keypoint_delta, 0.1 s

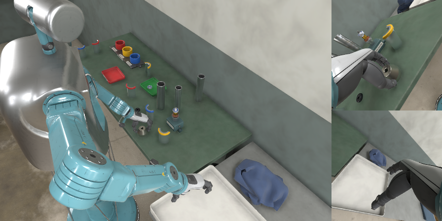R 100 840 423, 0 100 0, 94 0 35, 96, tips 15 -12 123, 21 106 124, 4 106 125. L -108 1095 919, 0 100 0, -96 0 -28, 50, tips 15 -16 125, 23 -82 126, 6 -80 125. Base. Camera 1974, 1 72 70, 100 -2 0

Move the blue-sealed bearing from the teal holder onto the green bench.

R500500500 L511468498517500505485500494t501488498i500507499m500507499 B500500500
